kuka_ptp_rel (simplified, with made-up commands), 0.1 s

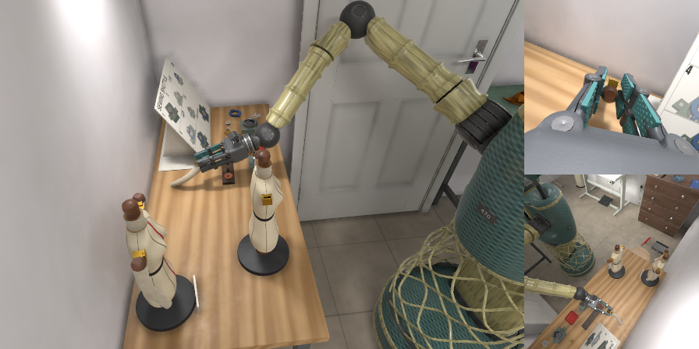R joints 134 51 17 105 -16 34 140, 909 -458 890, 97 3 -25, 3 -100 1, 25. Torso joints 485. Base. Camera 953 426 1614, -20 -71 -67, -96 27 0

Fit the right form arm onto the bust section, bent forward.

PTP_REL {A1 1.06, A2 -0.56, A3 -0.56, A4 0.29, A5 1.35, A6 -0.23, A7 -0.38}
GRIP(16.4)
